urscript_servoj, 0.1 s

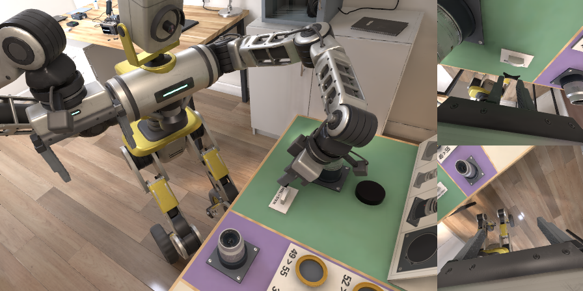R joints 155 54 -114 107 -47 109 -128, 315 -252 1055, 0 0 -100, 0 -100 0, 110. L joints 108 17 -110 62 -40 99 -117, 456 74 881, -48 -18 -86, 35 -94 0, 27. Torso joints 239. Base. Camera 751 -255 1376, -65 37 -66, 58 81 -12
servoj([2.6991, 0.9501, -1.9924, 1.8653, -0.8175, 1.8964, -2.2372]) # right
rq_move(0) # right
servoj([1.8882, 0.2924, -1.9267, 1.0908, -0.7021, 1.7346, -2.0334]) # left
rq_move(192) # left
set_torso([0.239])
set_base([0.000, 0.000, 0.0000])

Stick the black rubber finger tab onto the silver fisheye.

servoj([2.6992, 0.9510, -1.9926, 1.8668, -0.8181, 1.8957, -2.2366]) # right
servoj([2.0421, 0.4192, -1.9590, 1.4398, -0.8667, 1.5418, -1.8882]) # left
rq_move(193) # left
set_base([0.000, 0.000, 0.0001])
